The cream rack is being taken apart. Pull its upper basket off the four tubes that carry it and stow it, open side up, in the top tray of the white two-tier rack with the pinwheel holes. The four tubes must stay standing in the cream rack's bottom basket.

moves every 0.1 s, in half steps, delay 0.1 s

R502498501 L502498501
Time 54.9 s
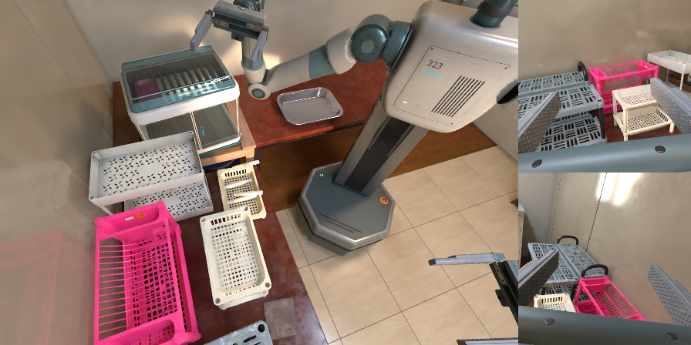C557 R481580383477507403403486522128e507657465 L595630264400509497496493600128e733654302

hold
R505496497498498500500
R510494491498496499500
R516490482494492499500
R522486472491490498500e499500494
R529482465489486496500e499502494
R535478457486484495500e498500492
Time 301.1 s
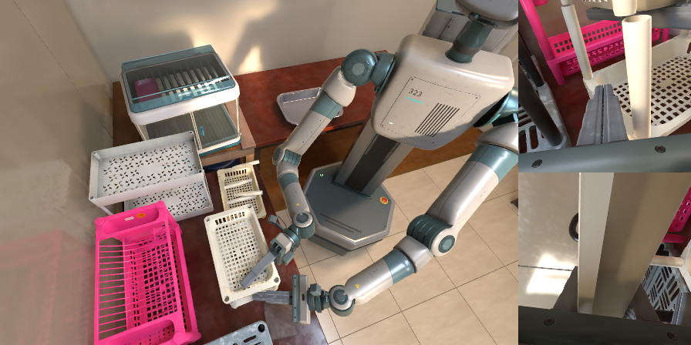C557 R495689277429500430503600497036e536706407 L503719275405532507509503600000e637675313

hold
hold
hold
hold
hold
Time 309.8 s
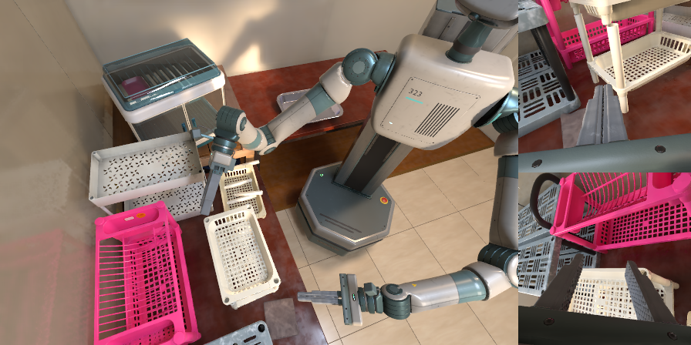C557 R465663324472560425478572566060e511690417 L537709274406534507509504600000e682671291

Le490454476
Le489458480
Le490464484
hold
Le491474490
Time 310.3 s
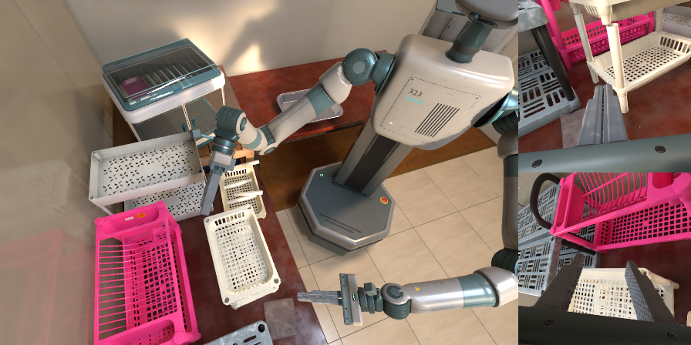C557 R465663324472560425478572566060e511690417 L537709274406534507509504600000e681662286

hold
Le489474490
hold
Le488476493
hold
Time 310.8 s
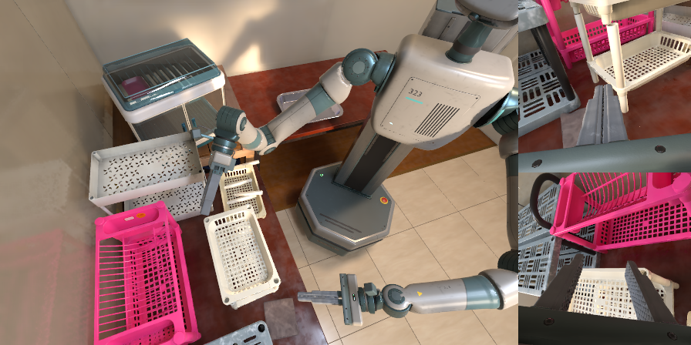C557 R465663324472560425478572566060e511690417 L537709274406534507509504600000e680657284

Le488480494
hold
R502504501500500500460e506506492 L499498504e486484495
R502538500500500500460e522524505 L482504537501494498500
R500578498500500500460e540542519 L461510571505488495500
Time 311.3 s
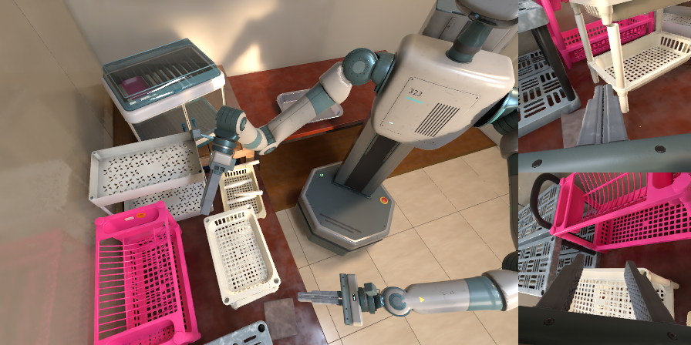C557 R465663324472560425478572566042e512690417 L537709274406534507509504600000e678653282

R500598498500500500480e548550530 L446514601506484492500
R498598500e548548530 L438516613506482492500
R500580500e540538523 L438516619506482492500
R502566500e533530519 L438516619506482492500
R500548500e526520512 L435516618506482492500
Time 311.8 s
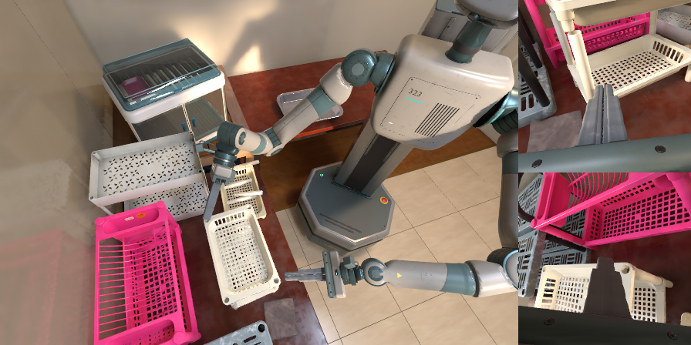C557 R465679323473561425478572566000e519698422 L527712291407538499499500600000e670657286

R502536501 L431516617506482492500
R502526501 L421516609505486495500
R507526503 L407518596503490495500
R508528500 L394524574
R510530500 L383530554
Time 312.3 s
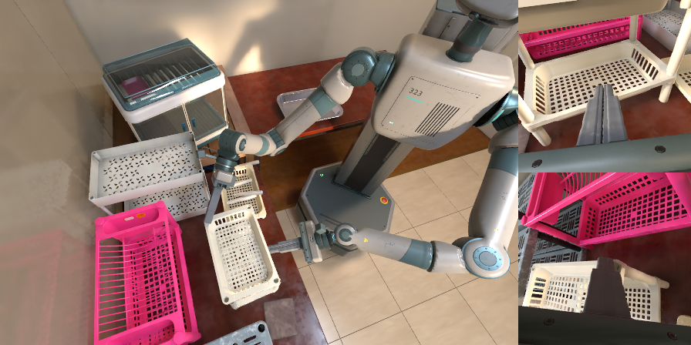C557 R464685324471559425477572565000e523701424 L513716312410542491489496599000e652664296

R510530498 L382538530
R507530494 L385542509
R503532495 L399542497
R501532498 L416538491
R502532501 L435532493
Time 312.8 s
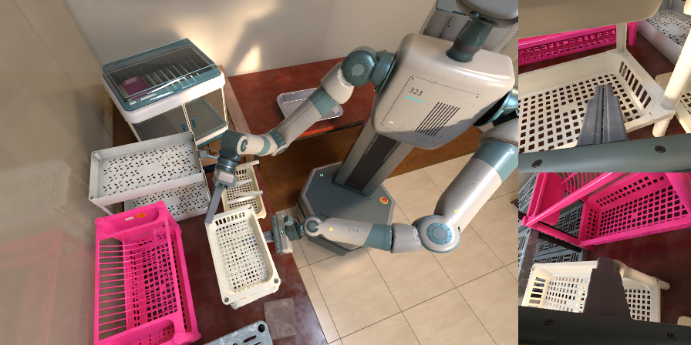C557 R465686324471558424477573564000e524702425 L490723319410543491488496599000e630666312

R505532505 L451524493
R509530504 L468514495
R512530499
R509530496
R506530492 L500500498
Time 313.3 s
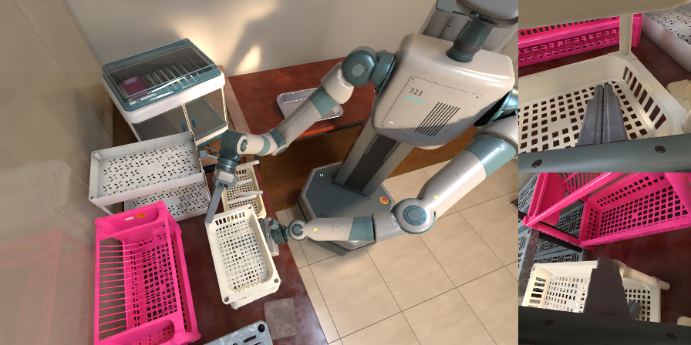C557 R465686324471557423477573564000e525702426 L480727318410543491488496599000e619666324

R505530495
R503530497
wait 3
L500500500
hold
hold
L500500500
hold
L498504499
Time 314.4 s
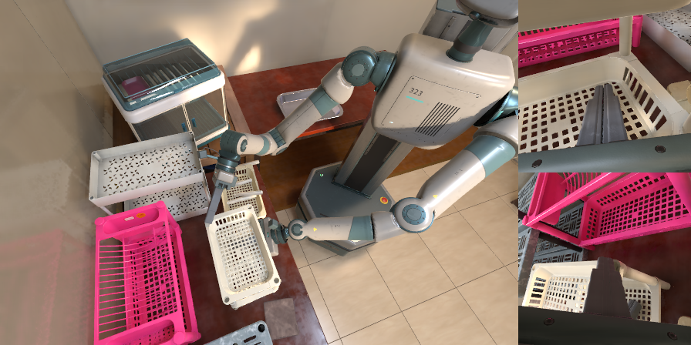C557 R465686324471557423477573564000e524702425 L480727318410543490488496599000e619666324

hold
hold
hold
hold
R501512498e495496487
R502494500e486488483
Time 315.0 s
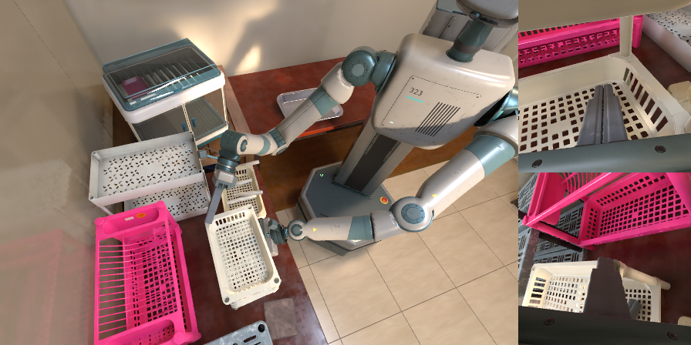C557 R465686324471557423477573564000e524702425 L480728317410542490488496599000e619666325

R505480505509498494500e477482483
R511470512506494492500
R521476528506490488500
R532486542505486485500
R539504551506484480500e488494529 L504504501
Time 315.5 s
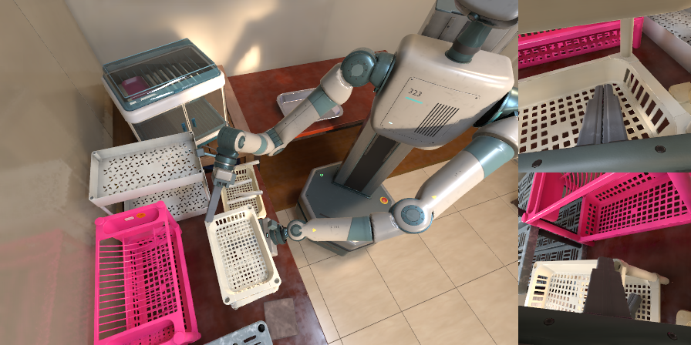C557 R466683325475561425478572566000e521699424 L479727317410542491488496599000e619666324

R538512549506482480500e494498528
R529510534503486485500
R517506521
R509502510501496496500
hold
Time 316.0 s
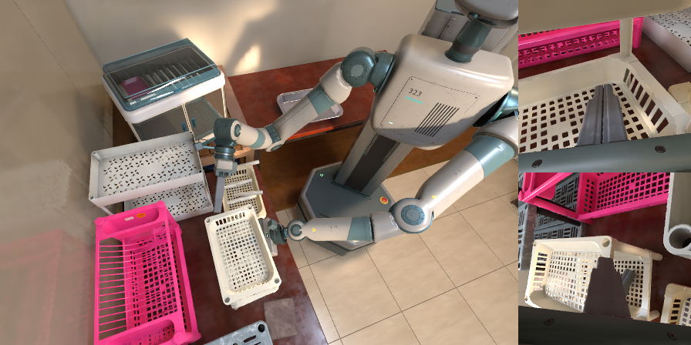C557 R472684333489565425480573566000e520699429 L479727317410542491488496599000e619666324

hold
hold
R502498500500500500540 L504508501
R501500498500500500540 L504510501
R503512485500500502535 L504516501
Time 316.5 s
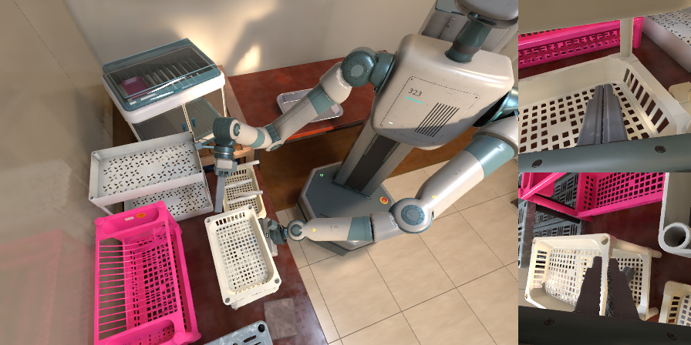C557 R472684333490565425480573566024e519699429 L479727317410542491488496599000e619666324

R502526473 L506520501501500498500
R501536463 L509526502501500496500
R499538459 L511534502503500493500
R497534462 L513542501502498491500
R494530466 L512548499504498489500
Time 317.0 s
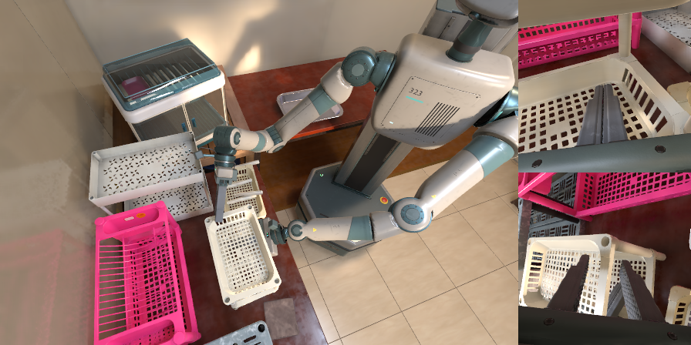C557 R472690327490566425480572566044e521700427 L480728318409541491488496599000e619667325

R496520476 L514550499
hold
hold
hold
R498502499
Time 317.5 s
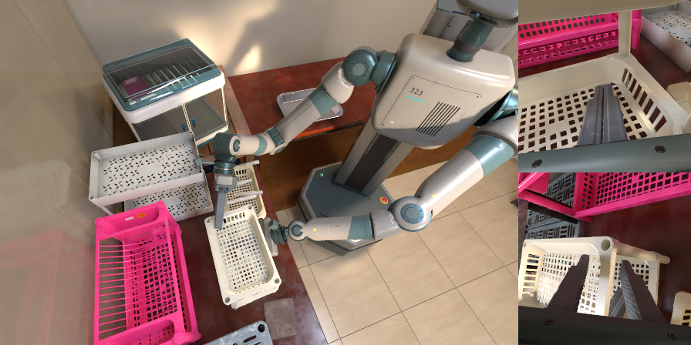C557 R472693324490565425479572566044e522700425 L480728318409541491488495599000e619668326

hold
R498502499500500500460
R500500500500500500460
R500500500500500500460
R500502500500500500482
hold
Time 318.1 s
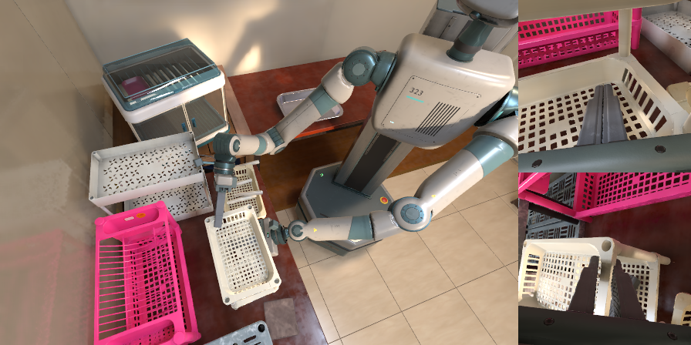C557 R472693324490565425479572566017e522700425 L480728318409540491488495599000e619668326

hold
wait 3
R496500501499504496500e509506494 L514556497
R492498502497508497500 L516562496503498485500
R489496505495510497500 L516566496
R485494508493510497500 L518568496502498483500
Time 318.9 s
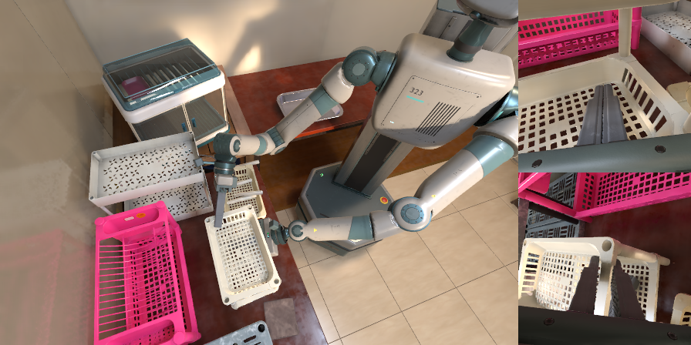C557 R472693324489565425478572566017e523701424 L480728318409540491489495599000e619668326

R482490510494510499500
R482488510
R482488510
hold
hold
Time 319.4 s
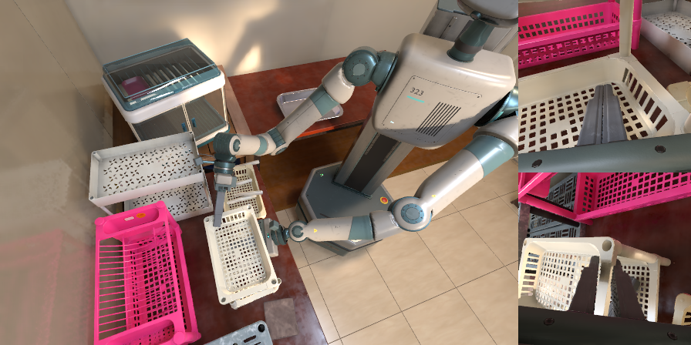C557 R471692324488564424481574565016e523701425 L480728318409540492489495599000e619668326

hold
R493486514497506503500
R496482517497508505500
R495480514
R493478506
R489478498
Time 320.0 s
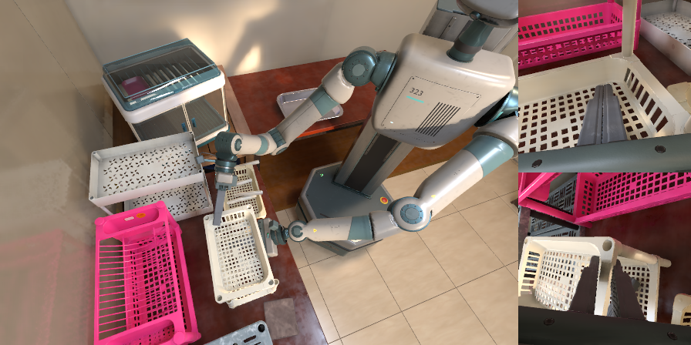C557 R471692325486563424481574565016e524702426 L479728318409540492489495599000e619668326

R486478495 L520568497
R489478498
R493478504
R498478511
R501478514
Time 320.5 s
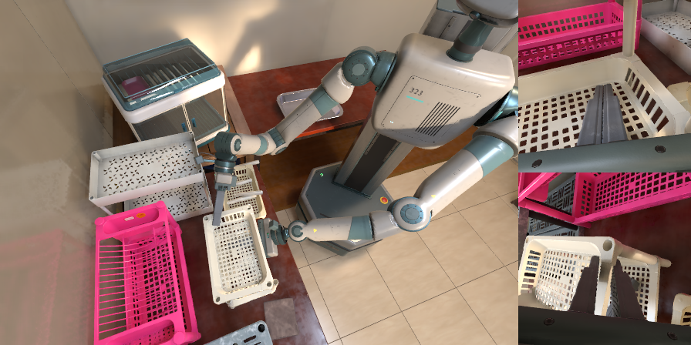C557 R470692325486564424482573566016e523702425 L480728318409540491489495599000e619669326

R498478509e500502500
R495478503e496498493
R489478496e493494487 L520568497
R486478493e491492488
R489478496e494494493
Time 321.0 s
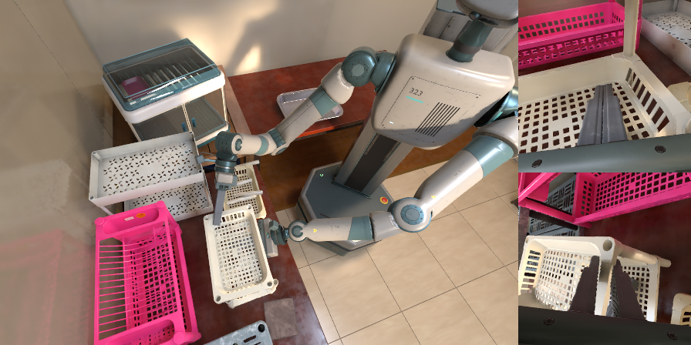C557 R470692325486564424482573565016e524702425 L480728318409540491489495599000e619668326

R493478504 L518568500
R496478507
hold
hold
hold
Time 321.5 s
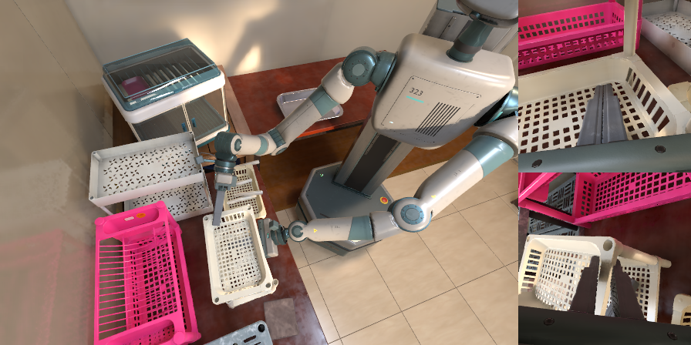C557 R470692325486564424481573565016e524702425 L480728318409540491489495599000e619668326

R491478506
R489478507499502504500 L518568498
R489480507511502510500
R489480507518502514500
R487478507509504512500
R487476507493502506500
R487474507480502501500
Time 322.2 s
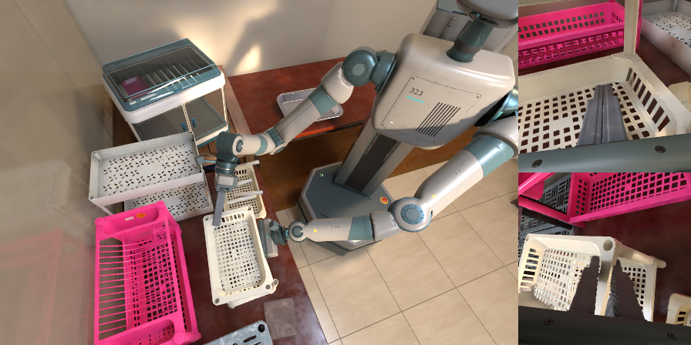C557 R470692325484568428479569570016e522700425 L480728318409540492489495599000e619668326

R488474509475502498500e525520511 L518568500
R487476507486504501500
R487478505501506504500
R488480503514506509500
R488480503521506510500
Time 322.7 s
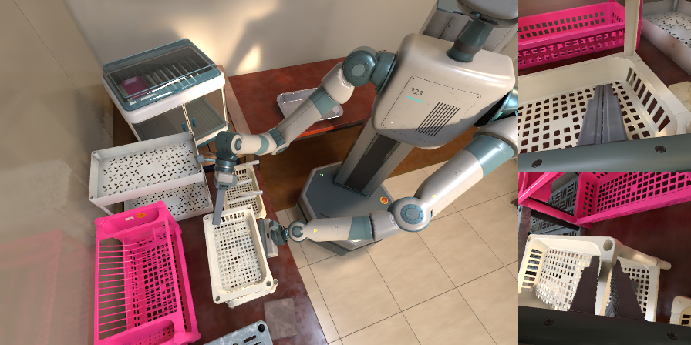C557 R470692326485563424479573565016e524702426 L480728318409540491489495599000e619668326

R489478505510504508500
R489476507493502504500
R489476507479500499500
R487474507475502498500
R489476507485502499500
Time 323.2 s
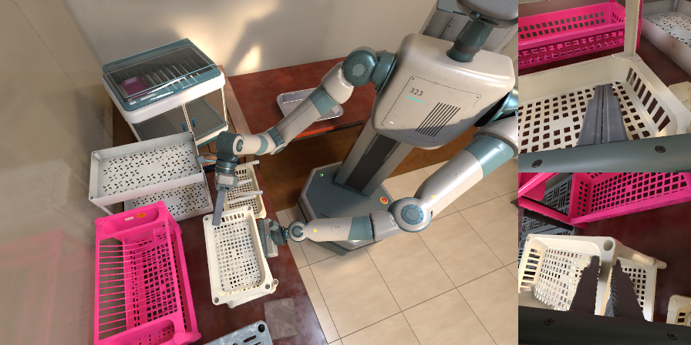C557 R470692325484565425479572566016e523702427 L480728318409540491489495599000e619668326

R489478505501504504500
R489480505505506505500
Re488490491
hold
hold
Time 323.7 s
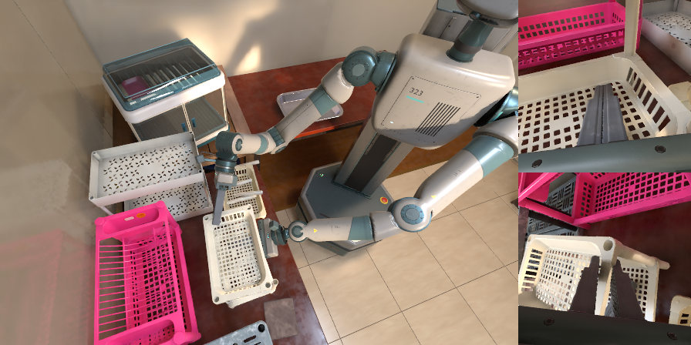C557 R470692326484564425480572566016e523701427 L480728318409540491489495599000e619669326

hold
hold
R492480508498498509500
R496480511495494514500
R499478513492490516500
R499476515490488519500
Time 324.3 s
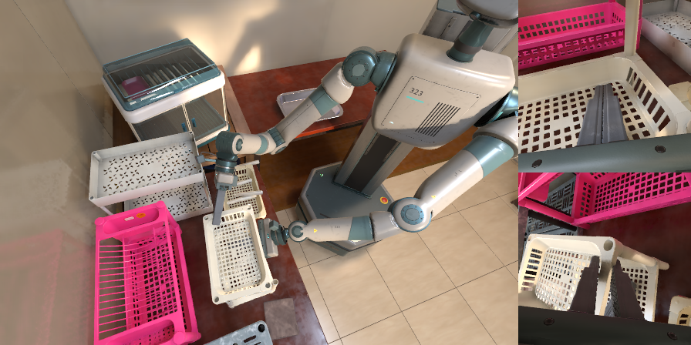C557 R470692326484564425478572566016e523702427 L480728318409540491489495599000e619669326

R497476513485490514500
R494474512479494509500
R494474510489496507500
R495476505502498510500e487492499
R495478503515498513500e471478490
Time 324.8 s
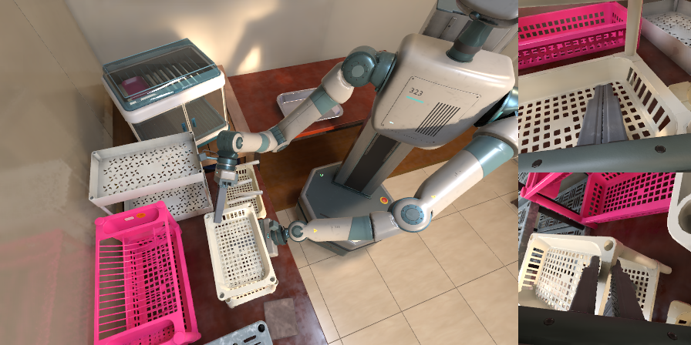C557 R471692327486558420472575559016e526704431 L480728318409540491489495599000e619668326

R495478503520498514500
R495478503509500510500
R495476503493500506500
R495474503478500501500
R495474505473500500500
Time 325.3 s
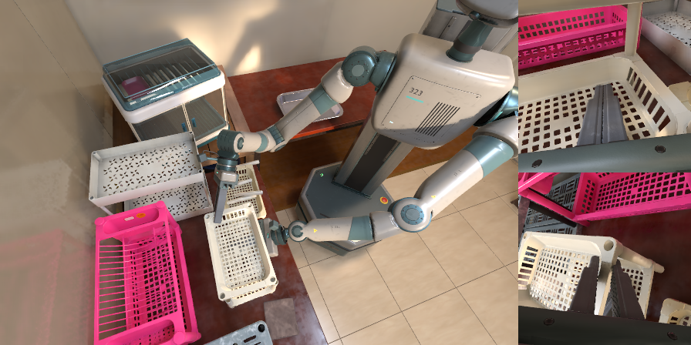C557 R471692327484563424470570565016e523702430 L480728318409540491489496599000e619668326

R495476505486498503500 L518568500
R495478503504498507500
R495480503517498510500
R495482503521498511500
R495480503509498510500
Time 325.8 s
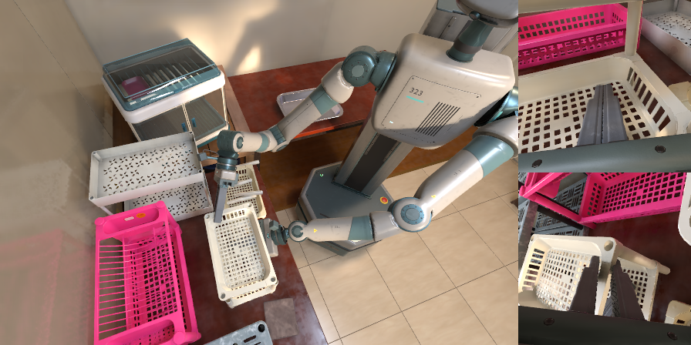C557 R471692327485560422471573562016e524703431 L480728318409540491489495599000e619668326

R494478501493500506500e502502501
Re511510504
R495478503488500503500
hold
R495480503
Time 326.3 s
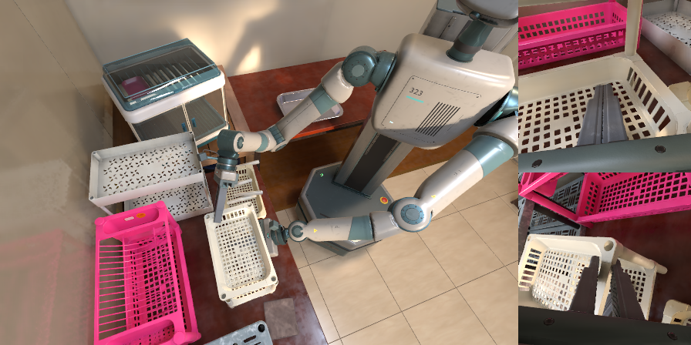C557 R471691327484561422470572563016e524702430 L480728318409540491489496599000e619669326

hold
hold
R495478503497504505500
R493476504495512505500
R490476502495518503500
R491476504492520502500
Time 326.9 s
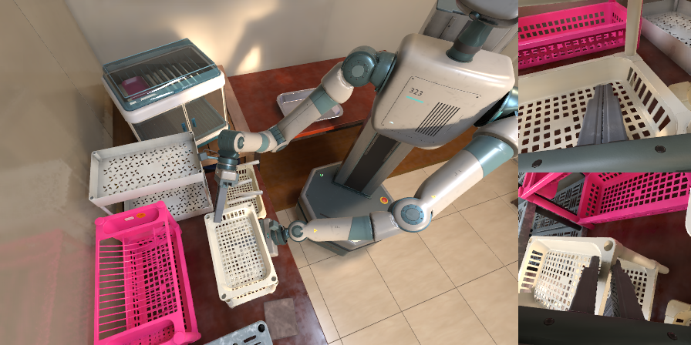C557 R471691327483560422472573562016e525703430 L480728318409540491489496599000e619669326

R491476504487516499500
R491476506481512498500
R491476506490508500500
R493478504503506505500e494494491
R493480504516506508500e474482484
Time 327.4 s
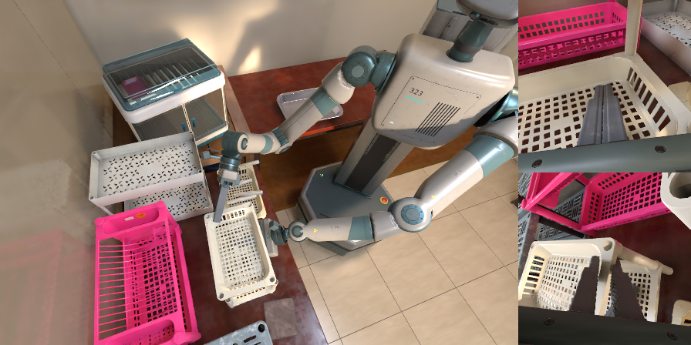C557 R470691327479557420477576560016e529706430 L480728318409540491489495599000e619668326

R492480502521504511500e467476481
R493480504508502506500
R493478506491502504500
R494476508479502499500
R494476508475502498500
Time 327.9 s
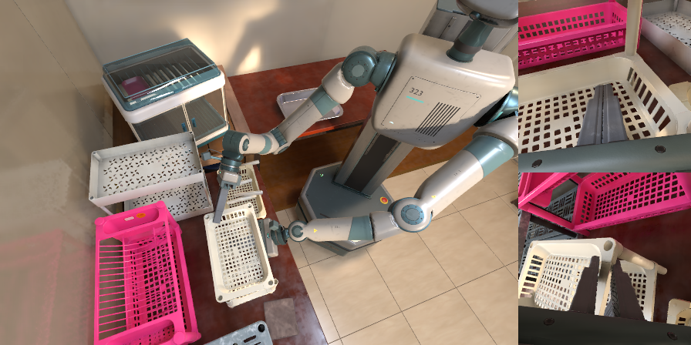C557 R470691327477561424476572565016e526704428 L480728318409540491489495599000e619668326

R493478506486502501500
R493480504503502505500
R493482504516504508500
R493482504521502511500
R493482504508502508500e484490492
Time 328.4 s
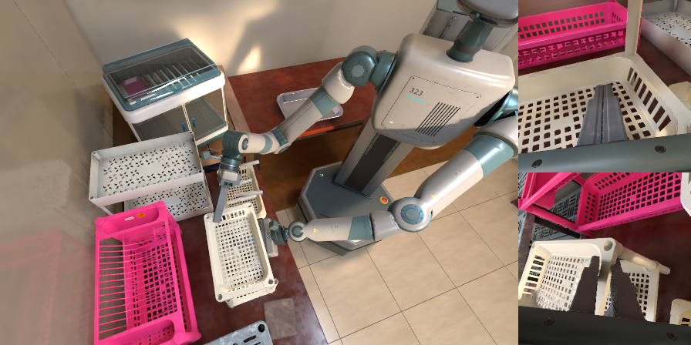C557 R470691327478560424477573564016e527704429 L480728318409540491489495599000e619668326

R493480506495502503500
R493480506490502502500
R493480506490502502500
hold
hold
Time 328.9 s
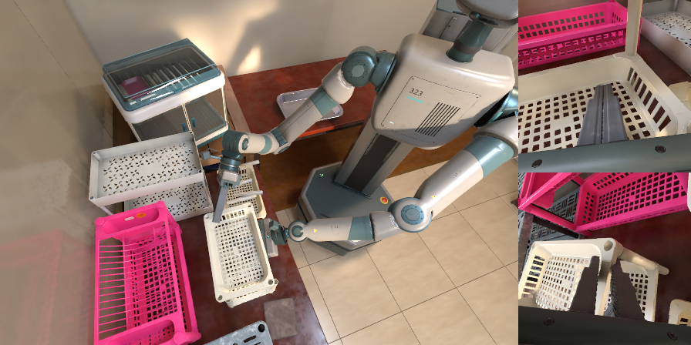C557 R470691327477560423477573564016e527704429 L480728318409540491489495599000e619669326

hold
R496480507487500499500
R498478509481496496500
R498480509489496498500
R496482507505498503500
R495482505518500506500
